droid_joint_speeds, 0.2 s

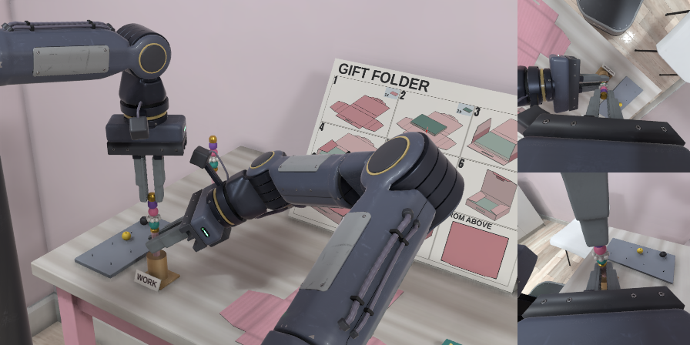R joints 4 58 37 83 11 47 -92, 476 132 70, -22 82 -53, 97 26 1, 9. L joints 0 28 29 85 -31 81 -127, 473 132 158, 0 0 -100, -32 95 0, 12. Torso joints 397. Base. Camera -455 -413 717, 83 33 -44, 36 -93 -1

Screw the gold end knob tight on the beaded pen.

[0.00, 0.00, 0.00, 0.00, 0.00, 0.00, 0.00, 1.00, 0.13, 0.02, 0.18, 0.01, -0.08, 0.02, -1.06, 0.96, 0.000, 0.000, 0.000, 0.00]
